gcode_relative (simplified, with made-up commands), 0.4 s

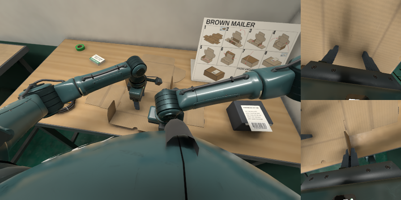R 345 -6 56, 20 -3 -98, -7 -100 1, 3. L 475 124 15, 0 0 -100, -100 7 0, 74. Base. Head 9 54. Camera 98 11 554, 58 10 -81, 16 -99 0

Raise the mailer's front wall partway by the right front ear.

T1 G91 G1 X39.8 Y-3.6 Z8.3 A0.7 B5.0 C0.0 S4.2
T2 G91 G1 X0.0 Y0.0 Z0.0 A0.0 B0.0 C0.0 S75.3
